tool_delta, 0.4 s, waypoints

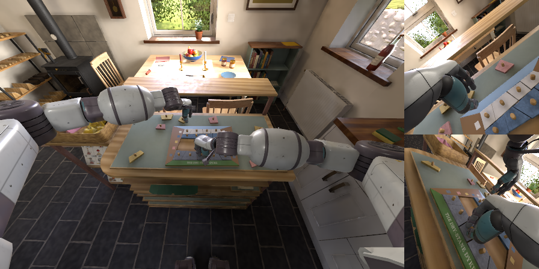R 1 613 400, -3 100 6, -59 -7 81, 0, tips 22 47 153, 34 67 155, 9 67 155. L -92 555 628, 2 100 6, -17 6 -98, 26, tips 22 -34 153, 33 -81 154, 9 -81 154. Base. Head 0 49. Camera 662, 0 75 66, 100 0 0

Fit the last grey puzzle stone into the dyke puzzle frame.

R500500504501500499528t500484501i499515500m500514500 L523486506500499501501t500500500i500499500m500499501 B500500500 E500499
